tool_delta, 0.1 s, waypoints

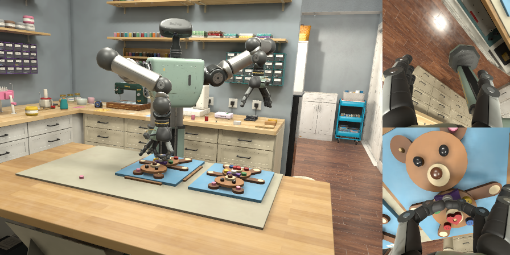R -111 405 1323, 2 100 -1, -80 2 60, 0, tips 0 -10 127, 23 103 129, 0 5 128, -23 100 132. L 343 191 1665, 0 100 0, -95 0 -31, 126, tips 0 76 145, 23 -74 147, 0 -74 147, -23 -74 147. Base. Camera 1324, 1 19 98, 100 -4 0

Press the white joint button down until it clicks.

R500503502499500501500t500502502i500499500m500500503r500503497 L502501500500500500500 B500500500
